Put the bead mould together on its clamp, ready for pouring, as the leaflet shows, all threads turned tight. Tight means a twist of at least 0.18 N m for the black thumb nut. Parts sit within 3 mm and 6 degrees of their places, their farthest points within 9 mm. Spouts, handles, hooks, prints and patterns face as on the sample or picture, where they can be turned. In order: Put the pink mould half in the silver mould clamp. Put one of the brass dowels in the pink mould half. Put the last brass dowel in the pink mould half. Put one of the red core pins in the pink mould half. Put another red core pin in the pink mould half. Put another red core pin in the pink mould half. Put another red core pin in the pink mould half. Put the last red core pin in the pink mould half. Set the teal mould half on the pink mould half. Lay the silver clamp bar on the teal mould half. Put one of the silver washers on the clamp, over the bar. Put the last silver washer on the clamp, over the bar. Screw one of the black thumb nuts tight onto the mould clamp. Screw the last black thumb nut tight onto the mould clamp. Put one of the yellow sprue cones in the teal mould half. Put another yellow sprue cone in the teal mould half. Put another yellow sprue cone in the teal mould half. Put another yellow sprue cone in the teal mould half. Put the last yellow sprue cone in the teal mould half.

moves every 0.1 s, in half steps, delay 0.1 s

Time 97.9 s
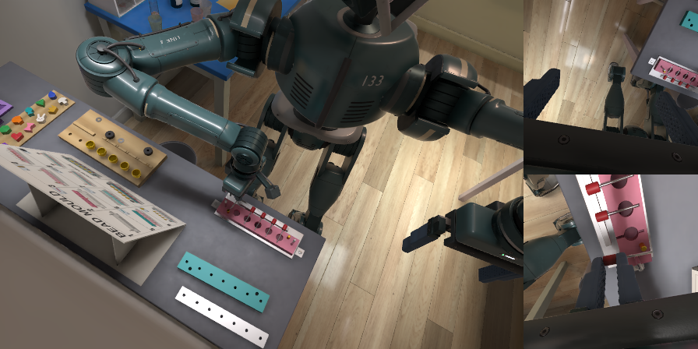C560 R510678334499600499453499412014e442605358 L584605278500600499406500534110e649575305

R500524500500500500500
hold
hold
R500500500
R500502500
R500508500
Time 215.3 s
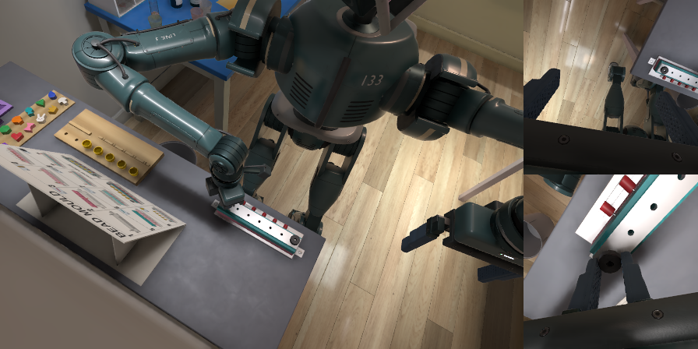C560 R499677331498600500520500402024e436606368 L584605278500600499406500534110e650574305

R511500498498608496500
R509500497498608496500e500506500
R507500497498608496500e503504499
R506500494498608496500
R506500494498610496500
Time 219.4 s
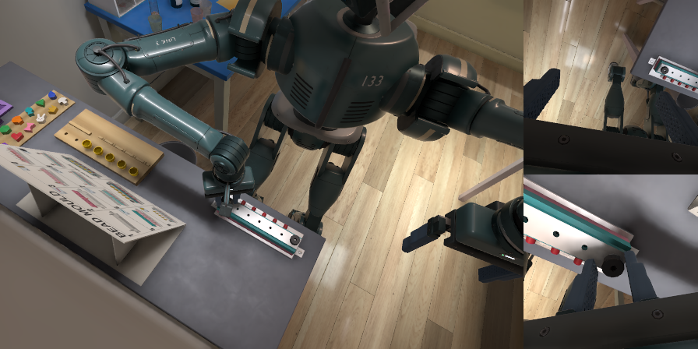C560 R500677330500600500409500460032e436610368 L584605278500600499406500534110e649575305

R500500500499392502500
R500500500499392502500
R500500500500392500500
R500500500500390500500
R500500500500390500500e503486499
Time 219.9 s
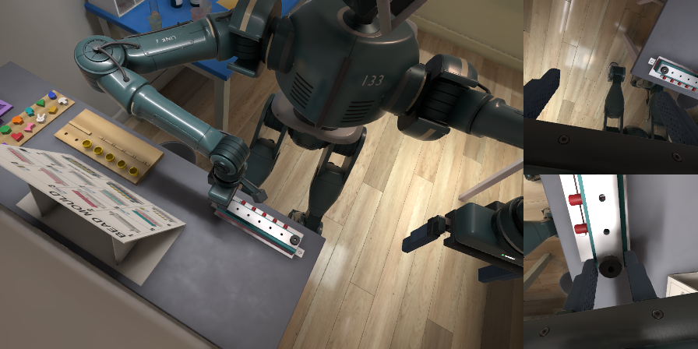C560 R500677330500600499481499402032e436608368 L584605278500600499406500534110e650574305

R500500500500390500500
R500498500499392502500
R500500500499392502500
R500500500500392500500
R501500498502390501500e499490497
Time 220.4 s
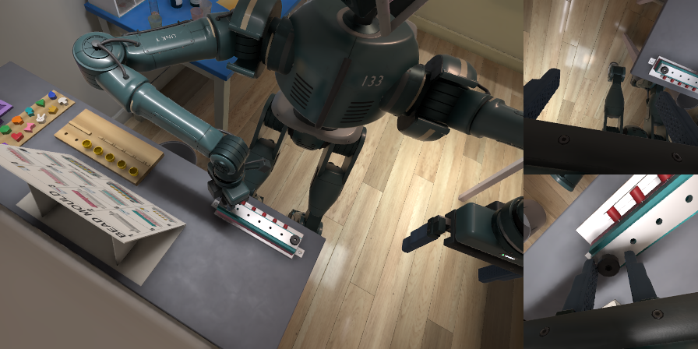C560 R500677330500600499571500430032e437606367 L584605278500600499406500534110e649575305

R500500500499392502500
R500500500499392502500
R500500500502392501500
R500500500502390501500e502490497
R500500500500390500500
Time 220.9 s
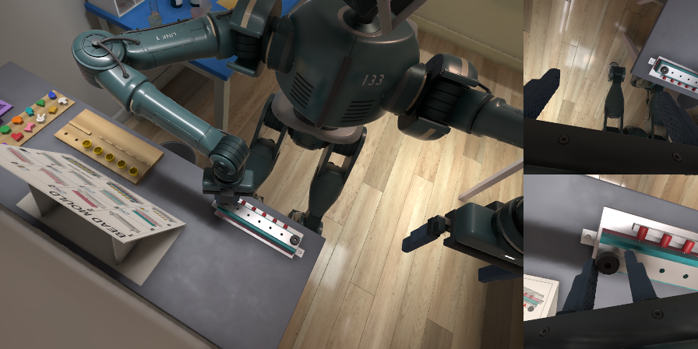C560 R500677330500600500598500519032e437604367 L584605278500600499406500534110e650575305

R500500500500402500500
R500500500500422500500
R500500500499448502500
R500500500500474500500
Re501490498
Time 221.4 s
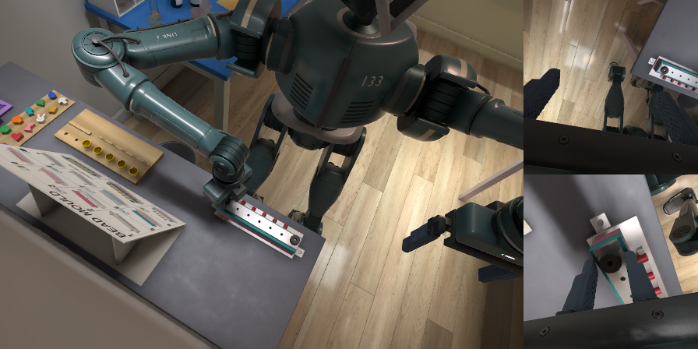C560 R500677330499600499563501578032e437604367 L584604278500600499406500534110e649575305

hold
R500500500499502502486
hold
hold
hold
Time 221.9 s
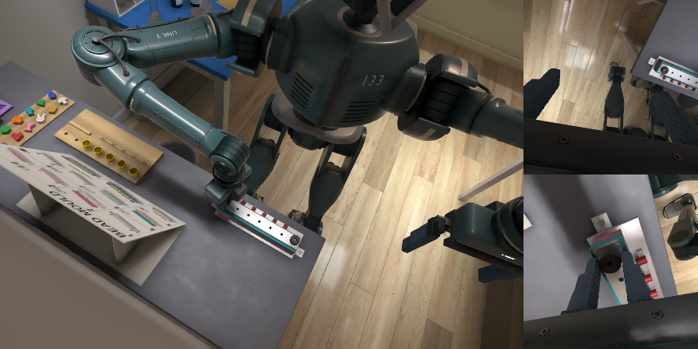C560 R500677330499600500562501578025e437602366 L584605278500600499406500534110e650574305

R500500500500512500500
R500500500500536500500
R500500500500564500500
R500500500499588497500
R502500501499602497500
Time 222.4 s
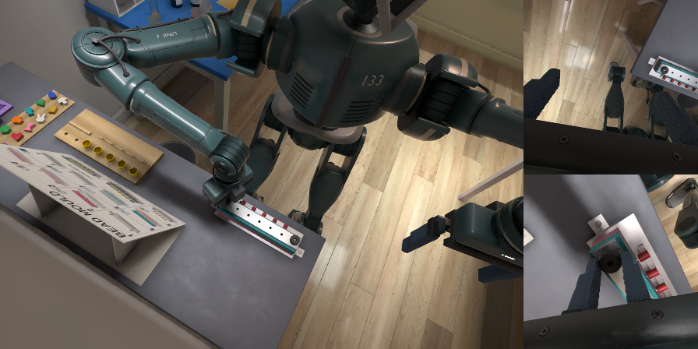C560 R500677330499600500584501555025e437604367 L584605278500600500406500534110e650574305

R502500501501608498500
R503500502501608498500e501500498
R503500502501608498500
R505500503499608497500
R506500502499610497500
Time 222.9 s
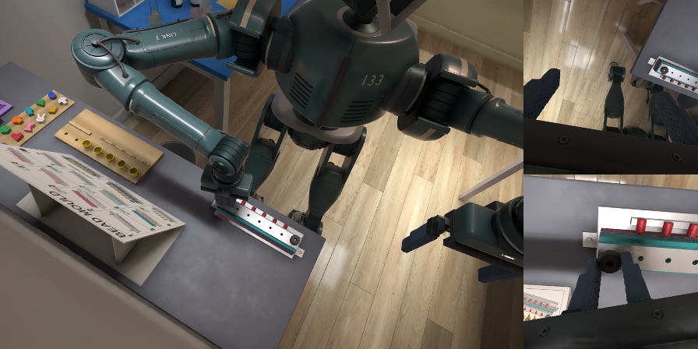C560 R499677330499600499593501462025e437605367 L584605278500600499406500534110e650574305

R508500503499608497500
R509500501499608497500
R510500499499608497500e501506498
R510500499498608496500e501504498
R511500498498608496500e500504500
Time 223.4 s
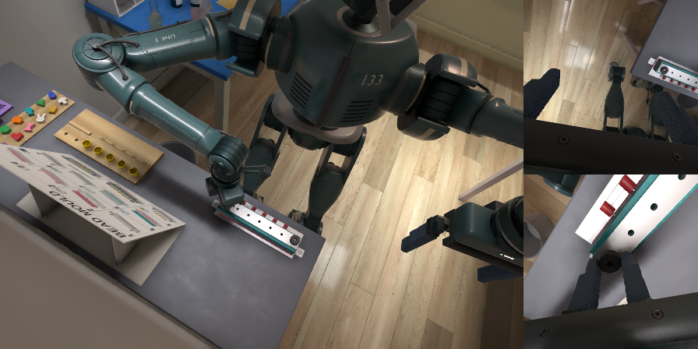C560 R499677331498600500520500402025e436607368 L583605278500600499406500534110e649575305

R511500498498608496500e500508500
R512500496498610496500e500510500
R510500495496610495500e502508501
R510500492495608497500
R510500492497608498500
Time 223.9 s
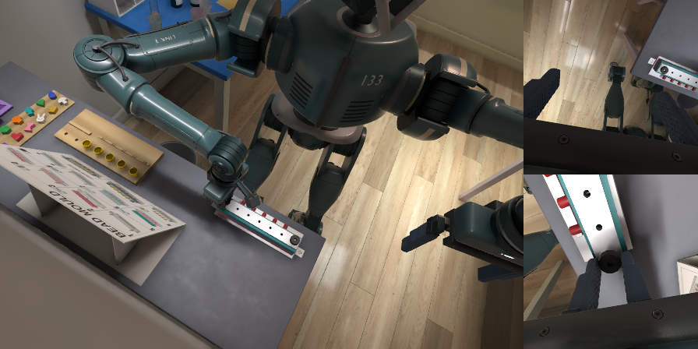C560 R499677331499600501430500428025e436608368 L584604279500600499406500534110e650574305

R508500491497608498500
R508500491496608500500
R506500490496608500500
R505500489496608500500e501506498
R504500491496610500500e500504500
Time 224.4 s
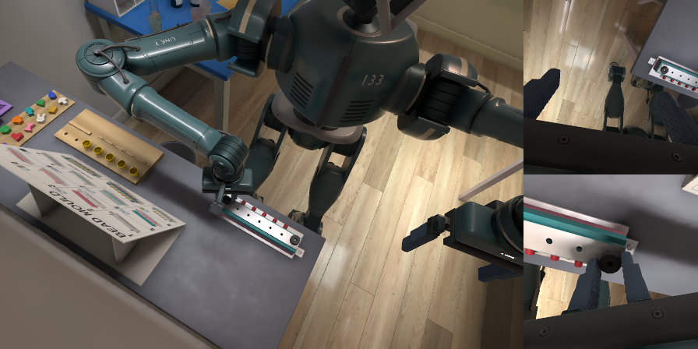C560 R500677332499600501401499517025e436611368 L584604279500600499406500534110e650574305

R502500489496610500500e499504502
R502500489497610501500e501508498
R501500491497608501500e500508500
R498500492497608501500e503508499
R498500492497610501500
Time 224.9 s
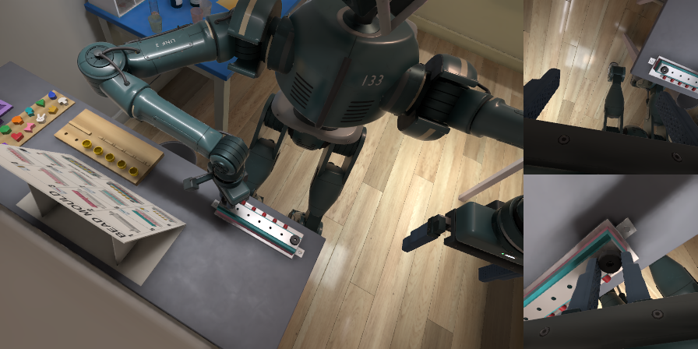C560 R500677331500600501459499591025e436613369 L584604278500600499406500534110e650574305

R497500493497600501500
R498500496499580502500
R498500496499552502500
R497500498499524502500
hold
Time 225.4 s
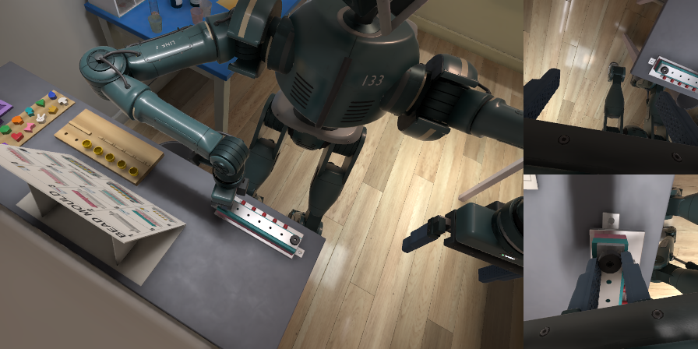C560 R501677331500600500527500596025e436615369 L584605278500600499406500534110e650574305

hold
R497500498499500502510
R498500499497500501507
hold
R500500500
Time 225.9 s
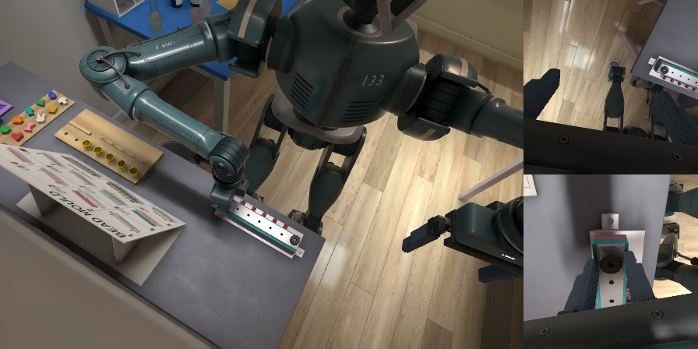C560 R500677330500600499528501596032e436615369 L584605278500600500406500534110e650574305

R500500500500496500500
R500500500502476501500
R500500500502450501500e500490496
R501500498500422500500
R500500500500404500500
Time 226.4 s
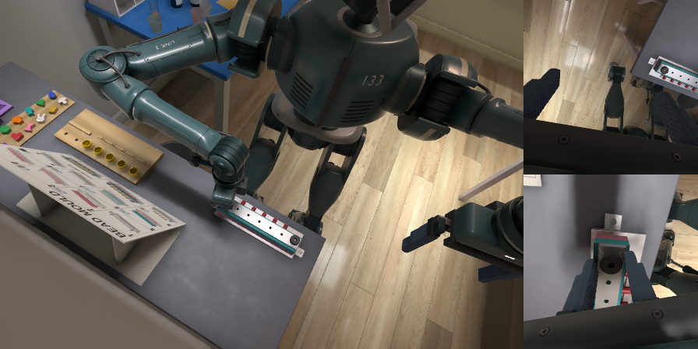C560 R500677330500600500504500600032e436614369 L584605278500600499406500534110e650574305

R500500500499394502500
R500500500499392502500e499486497
R500500500500392500500
R500500500500392500500
R500500500500392500500
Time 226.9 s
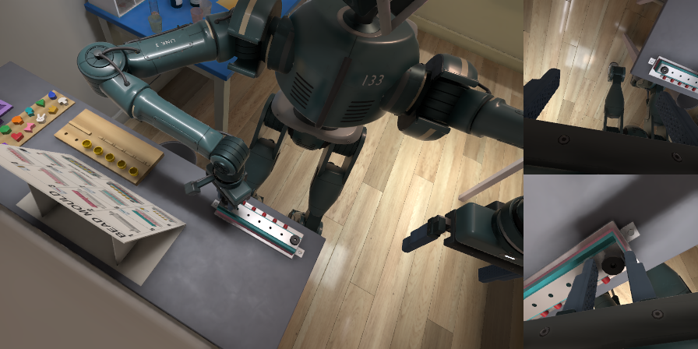C560 R500678330499600500421500562032e436612368 L584605278500600499406500534110e650574305

R500500500500390500500e497488501
R500500500500390500500
R500500500500392500500
R500500500500392500500
R500500500500392500500e502490497
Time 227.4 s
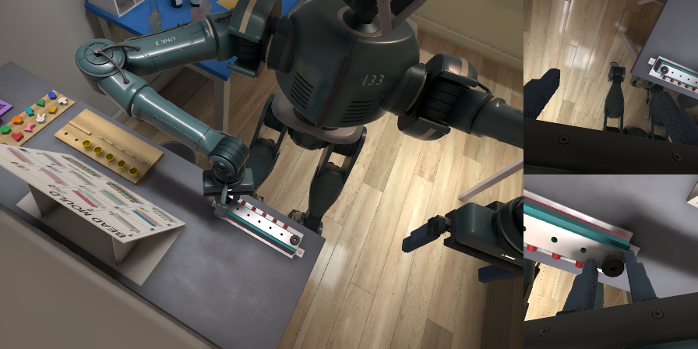C560 R500678330500600500405500469032e436610368 L584605278500600499406500534110e650574305

R500500500499390502500
R500500500499392502500
R500500500500392500500
R500500500500390500500e499490497
R500500500500392500500
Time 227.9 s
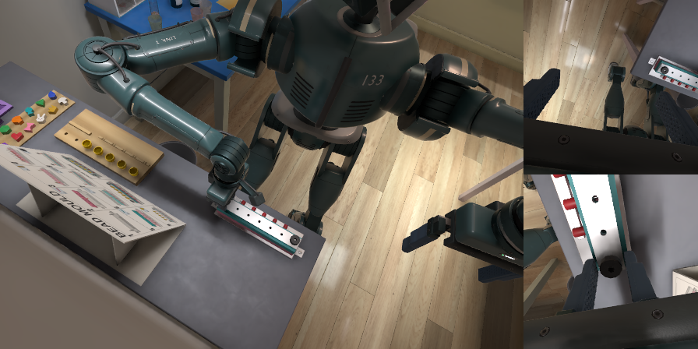C560 R500678330499600500472499404032e436608368 L584605278500600500406500534110e650574305

R500498500500392500500
R500498500500392500500
R500500500500392500500e501488498
R500502500499392502500
R501500498499390502500
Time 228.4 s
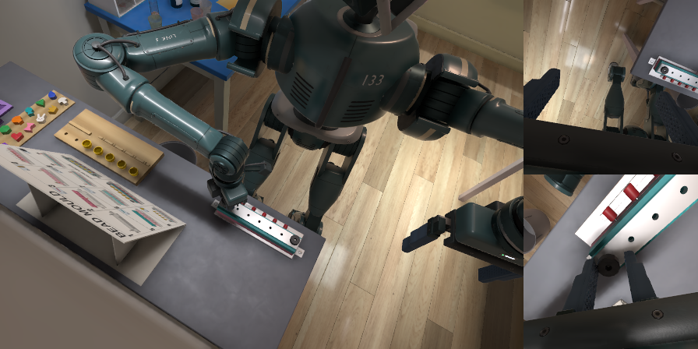C560 R500677330500600499564500423032e437606367 L584604278500600499406500534110e650574305

R500500500500390500500
R500500500500392500500
R500500500499392502500e501488498
R500500500499392502500
R500500500502392501500
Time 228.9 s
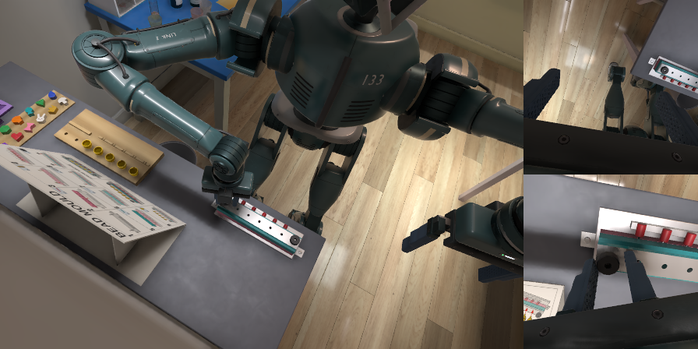C560 R500678330500600499600501509032e437604367 L584605278500600500406500534110e650575305

R500500500502394501500
R500500500499410502500
R500500500500432500500e500494500
R500500500500462500500
hold
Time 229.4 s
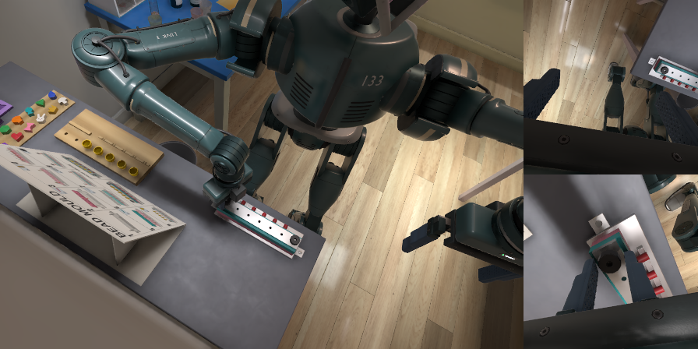C560 R500678330500600500564500577032e437603367 L584605278500600499406500534110e649575305

hold
R500500500500500500487
hold
hold
hold
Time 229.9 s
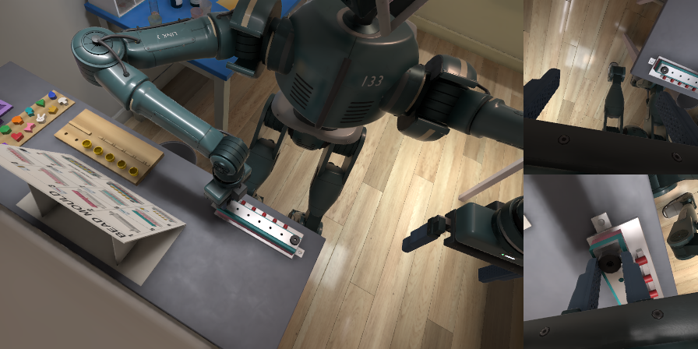C560 R500678330500600499562501578024e437603367 L584605278500600499406500534110e649575305

R500500500500504500500
R500500500500524500500
R500500500500550500500
R500500500500578500500
R500500500500596500500e501500498
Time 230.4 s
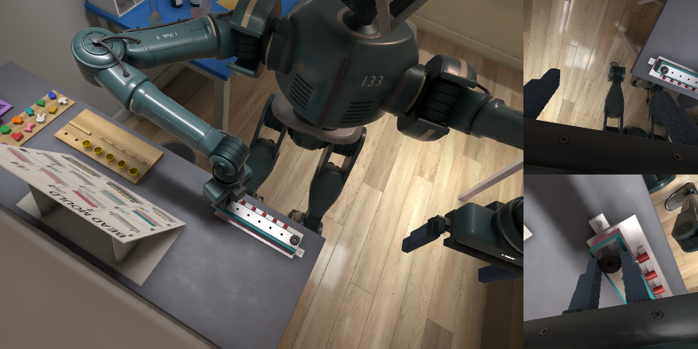C560 R500678330500600499579501561024e437604367 L584605278500600500406500534110e649575305

R502500501501606498500
R502500501501608498500
R503500502501610498500
R504500500499608497500
R506500502499608497500e499504502
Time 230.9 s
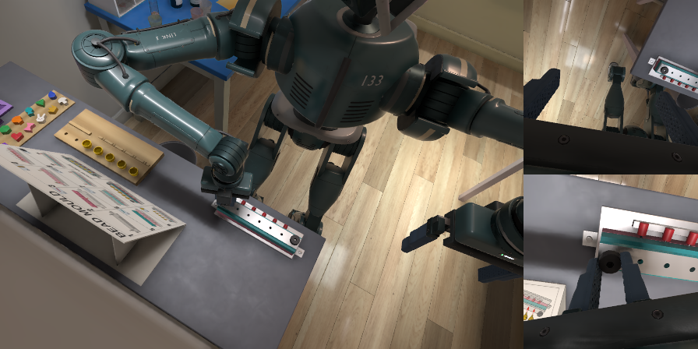C560 R499678330499600500596501470023e437605367 L584605278500600499406500534110e650575305

R506500502499608497500
R507500500499608497500
R509500501499610497500
R510500499499610497500
R510500499499608497500e499506497
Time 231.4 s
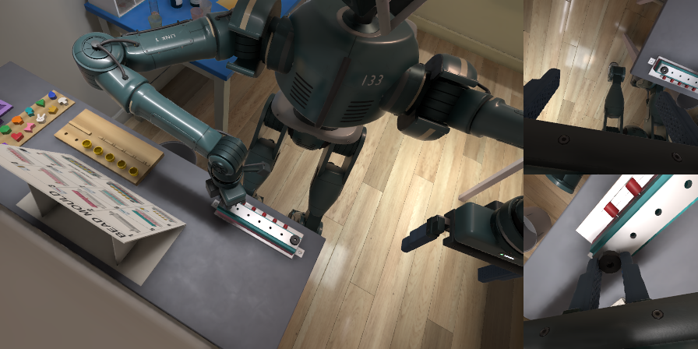C560 R499678331498600500529500404023e436607368 L583605278500600499406500534110e650574305

R509500497498608496500e501502498
R509500497498608496500
R510500495497608498500
R509500494497608498500
R509500494497608498500
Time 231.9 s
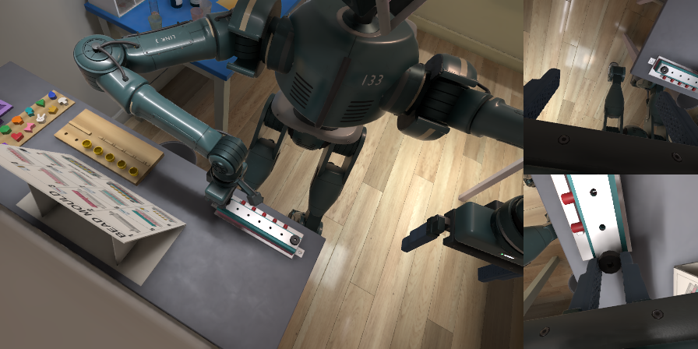C560 R499678331498600501437500422023e436609368 L584604278500600499406500534110e650574305

R507500493497608498500e500506500
R508500491497608498500e501504498
R506500490497608498500e500506500
R505500492496610500500e500508500
R504500491496610500500e499508502
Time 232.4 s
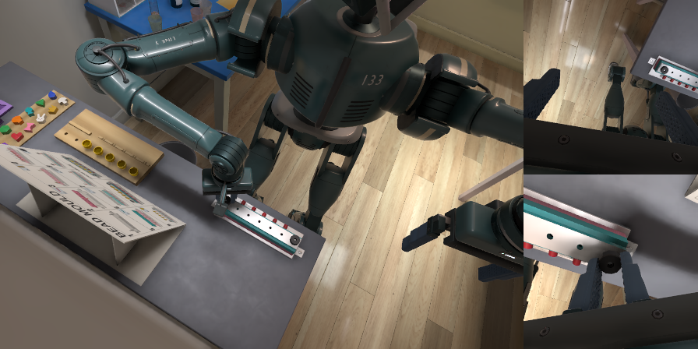C560 R500678332499600501400499508023e436611368 L584604279500600499406500534110e650575305

R504500491496608500500e499510502
R503500492497608501500e501508498
R501500491497610501500e500508500
R500500493497610501500e499506502
R500500493497608501500
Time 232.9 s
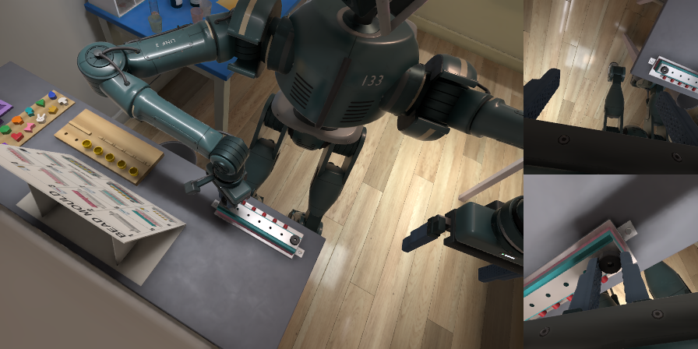C560 R500678331499600501451499587023e436613368 L584604278500600499406500534110e650574305

R499500494497606501500
R499500494497590501500
R498500496497568501500
R499500497497538501500
hold
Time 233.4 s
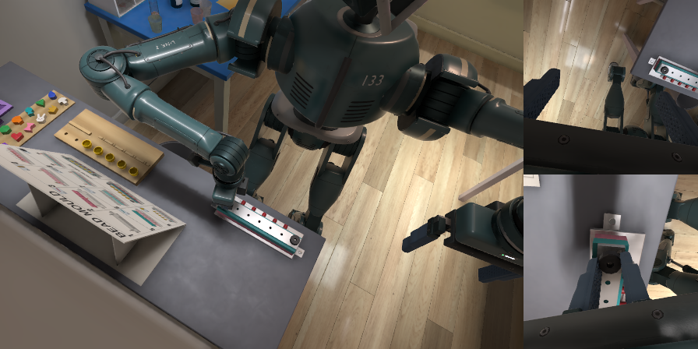C560 R500678331500600500526500597023e436615369 L584605278500600499406500534110e650574305

hold
hold
R499500497498500499510
R499500497498500499509
hold
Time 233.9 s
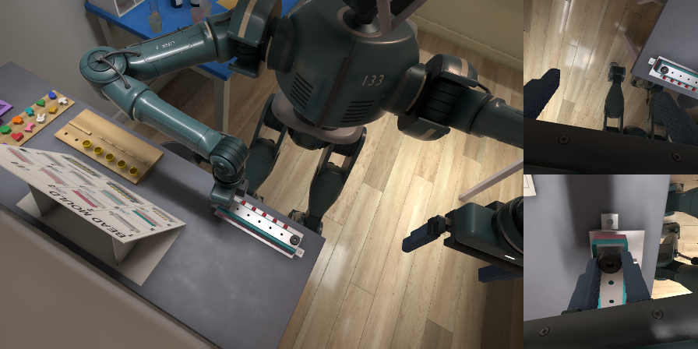C560 R500678330500600500529500596032e436615369 L584605278500600499406500534110e650574305

hold
R499500502499486502500
R499500502499464502500
R500500500500434500500e503488495
R500500500502408501500
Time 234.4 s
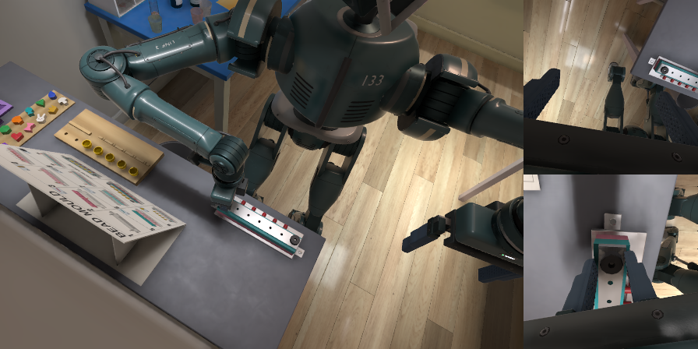C560 R500678330500600499512501599032e436614369 L584605278500600499406500534110e650574305

R500500500502392501500
R500500500500388500500
R500500500500388500500e502492497
R500500500499388502500
R500500500500386500500e502488497
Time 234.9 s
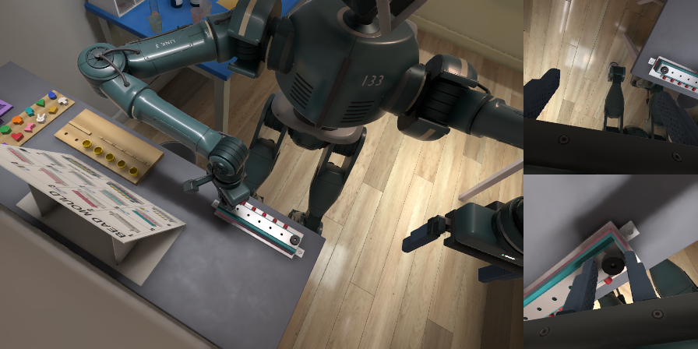C560 R500678330499600500425500566032e436612368 L584605278500600499406500534110e650575305

R500500500500386500500
R500500500500388500500
R502500501500388500500e502492497
R500500500500388500500
R500500500500386500500
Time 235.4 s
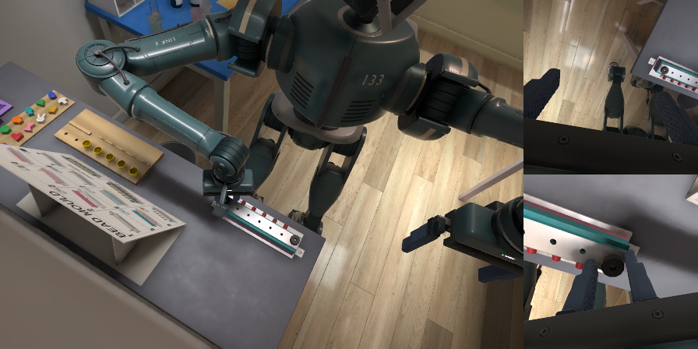C560 R500678330499600500404499471032e436610368 L584605278500600499406500534110e650574305

R500500500500386500500e497490501
R500500500500388500500
R500500500500398500500
R500500500500416500500
R500500500500446500500
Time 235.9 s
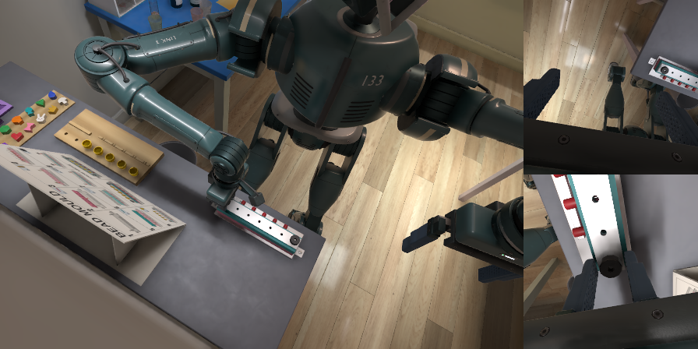C560 R500678330500600500469500405032e436608368 L584605278500600500406500534110e650574305

R500500500500474500500e499494497
hold
hold
R500500500500502500483
hold
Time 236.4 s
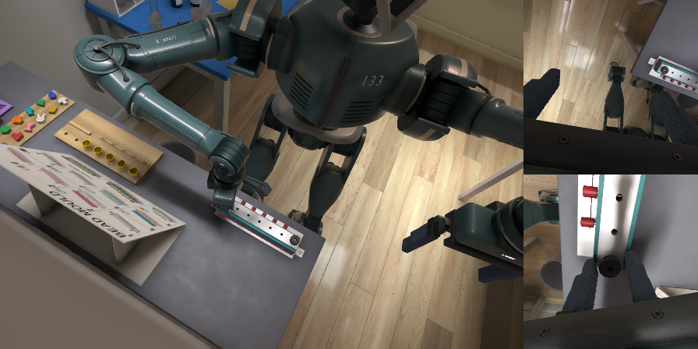C560 R500678330500600500486500401031e437608367 L584605278500600500406500534110e650575305

hold
hold
R499500497498514499500
R499500497498536499500
R499500497500566500500
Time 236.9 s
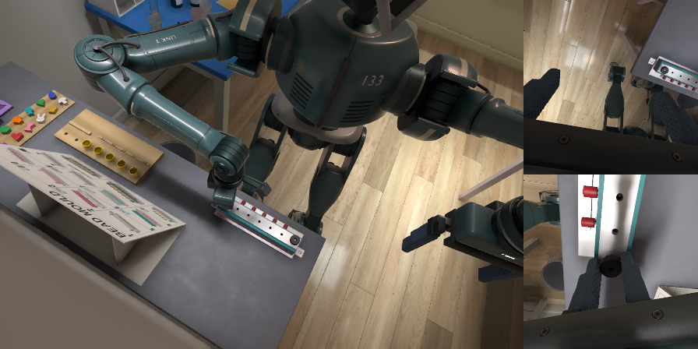C560 R500678331500600500479500402023e436608368 L584605278500600499406500534110e650575305

R499500497500592500500
R499500497500608500504e500504500
R501500498500612500500
R501500498500612500500
R503500499500614500500
